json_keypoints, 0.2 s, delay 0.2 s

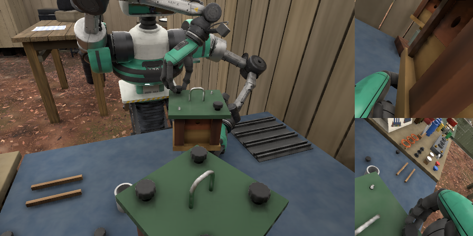R 409 19 258, 0 1 -100, 10 -100 -1, 21, tips 14 27 125, 24 63 126, 7 63 125, -10 43 56, -22 42 51. L 475 64 57, 1 -95 -30, -100 -1 0, 78, tips 15 1 125, 24 -92 125, 6 -92 125, -10 -42 56, -22 -42 51. Base. Camera 994 -168 513, -82 26 -51, 30 95 0
{"right": {"points": [409.1, 18.0, 378.2, 407.5, 39.0, 258.4, 411.3, -1.3, 258.1], "thumb": [14.2, 27.5, 124.8], "index": [23.9, 62.6, 125.6], "middle": [6.5, 63.4, 125.0], "ring": [-10.4, 43.0, 56.0], "little": [-21.8, 41.6, 50.8]}, "left": {"points": [473.6, 178.3, 93.2, 426.0, 63.3, 56.9, 524.0, 64.4, 57.2], "thumb": [15.4, 1.3, 124.7], "index": [24.0, -91.7, 125.5], "middle": [6.2, -91.8, 125.4], "ring": [-10.0, -42.0, 56.3], "little": [-21.7, -41.9, 50.8]}, "base": [0.0, 0.0, 0.000]}

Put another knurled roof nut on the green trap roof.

{"right": {"points": [409.9, 17.2, 377.7, 394.5, 36.6, 257.9, 424.4, -0.4, 257.6], "thumb": [14.4, 23.4, 124.8], "index": [23.9, 67.7, 125.5], "middle": [6.5, 68.0, 124.9], "ring": [-10.4, 42.6, 57.0], "little": [-21.1, 40.8, 51.4]}, "left": {"points": [473.6, 178.2, 93.3, 433.2, 63.3, 57.1, 516.7, 64.1, 57.4], "thumb": [17.1, -35.5, 122.7], "index": [22.7, -71.8, 125.3], "middle": [6.0, -73.0, 123.2], "ring": [-10.5, -41.5, 56.9], "little": [-21.2, -41.5, 51.0]}}
